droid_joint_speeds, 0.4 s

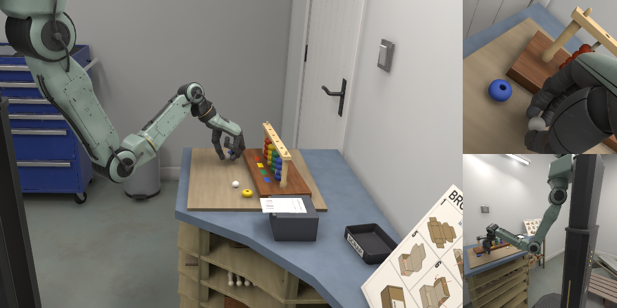R joints -45 19 102 -25 -90 36, 547 362 863, 3 0 -100, 100 3 3, 14, tips 19 38 148, 31 71 150, 8 72 149, -13 52 68. Torso joints 607. Base. Camera 391 -1043 1474, 11 91 -39, 99 -10 4

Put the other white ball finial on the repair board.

[0.00, -0.03, -0.04, 0.00, 0.07, 0.04, 1.00, 0.000, 0.000, 0.000, 0.000, 0.000, 0.000, 0.000, 0.000, 0.000, 0.000, 0.000, 0.000, 0.000, 0.000, 0.000, 0.000]
